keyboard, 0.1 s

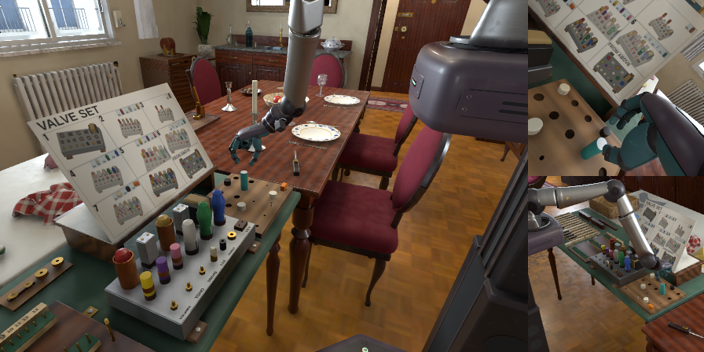R -56 428 868, -17 99 1, -98 -17 8, 31, tips 15 24 124, 24 70 125, 6 70 125, -10 40 66, -21 40 59. Base. Camera 558, 1 49 87, 100 -2 0

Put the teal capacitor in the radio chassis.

> d1 f1
